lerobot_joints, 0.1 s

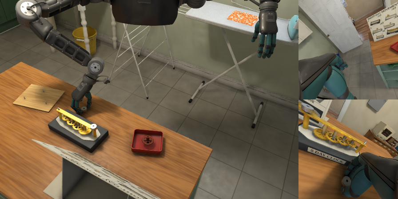R joints 86 52 -128 123 -146 83 -43, 416 -274 18, 0 0 -100, 68 -74 0, 32, tips 16 24 125, 24 70 126, 6 70 125, -10 40 66. L joints 55 121 -44 127 103 -56 17, 381 467 377, 0 0 -100, -100 0 0, 96, tips 15 12 123, 21 -106 124, 4 -106 125, -13 -107 122. Torso joints 495. Base. Camera 1291 45 906, -73 0 -68, -3 100 3
{"right_j1.pos": 85.9, "right_j2.pos": 51.7, "right_j3.pos": -128.3, "right_j4.pos": 122.7, "right_j5.pos": -146.5, "right_j6.pos": 83.2, "right_j7.pos": -42.5, "right_grip.pos": 33, "right_thumb_x.pos": 15.5, "right_thumb_y.pos": 23.6, "right_thumb_z.pos": 124.7, "right_index_x.pos": 23.9, "right_index_y.pos": 70.5, "right_index_z.pos": 125.7, "right_middle_x.pos": 6.3, "right_middle_y.pos": 70.5, "right_middle_z.pos": 125.5, "right_ring_x.pos": -9.9, "right_ring_y.pos": 40.1, "right_ring_z.pos": 65.9, "left_j1.pos": 55.3, "left_j2.pos": 121.3, "left_j3.pos": -43.8, "left_j4.pos": 127.5, "left_j5.pos": 103.1, "left_j6.pos": -55.5, "left_j7.pos": 16.5, "left_grip.pos": 100, "left_thumb_x.pos": 15.0, "left_thumb_y.pos": 12.0, "left_thumb_z.pos": 123.1, "left_index_x.pos": 21.1, "left_index_y.pos": -105.6, "left_index_z.pos": 124.2, "left_middle_x.pos": 4.0, "left_middle_y.pos": -106.2, "left_middle_z.pos": 125.3, "left_ring_x.pos": -12.6, "left_ring_y.pos": -106.9, "left_ring_z.pos": 121.5, "t1.pos": 494.9, "forward.pos": 0.0, "left.pos": 0.0, "turn_left.pos": 0.0}

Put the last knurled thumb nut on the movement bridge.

{"right_j1.pos": 85.6, "right_j2.pos": 51.5, "right_j3.pos": -128.4, "right_j4.pos": 122.4, "right_j5.pos": -146.8, "right_j6.pos": 83.0, "right_j7.pos": -42.3, "right_grip.pos": 33, "right_thumb_x.pos": 15.3, "right_thumb_y.pos": 23.7, "right_thumb_z.pos": 124.7, "right_index_x.pos": 24.0, "right_index_y.pos": 70.4, "right_index_z.pos": 125.7, "right_middle_x.pos": 6.3, "right_middle_y.pos": 70.4, "right_middle_z.pos": 125.5, "right_ring_x.pos": -9.9, "right_ring_y.pos": 40.1, "right_ring_z.pos": 65.9, "left_j1.pos": 55.3, "left_j2.pos": 121.3, "left_j3.pos": -43.8, "left_j4.pos": 127.5, "left_j5.pos": 103.1, "left_j6.pos": -55.5, "left_j7.pos": 16.5, "left_grip.pos": 100, "left_thumb_x.pos": 15.0, "left_thumb_y.pos": 12.0, "left_thumb_z.pos": 123.1, "left_index_x.pos": 21.1, "left_index_y.pos": -105.6, "left_index_z.pos": 124.2, "left_middle_x.pos": 4.0, "left_middle_y.pos": -106.2, "left_middle_z.pos": 125.3, "left_ring_x.pos": -12.6, "left_ring_y.pos": -106.9, "left_ring_z.pos": 121.5, "t1.pos": 494.9, "forward.pos": -0.1, "left.pos": -0.2, "turn_left.pos": 0.0}
